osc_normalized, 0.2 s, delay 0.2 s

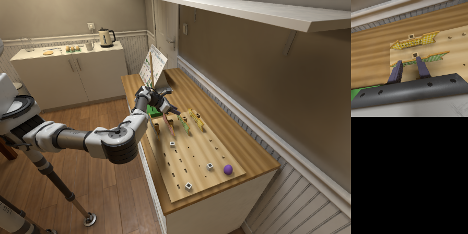R 847 125 941, 76 0 -65, 0 -100 1, 36. Base. Camera 561 -578 1498, 29 73 -62, 93 -37 1

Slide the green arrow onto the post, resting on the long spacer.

[0.011, -0.014, -0.012, 0.000, 0.000, 0.000, 0.34, 0.000, 0.000, 0.000]
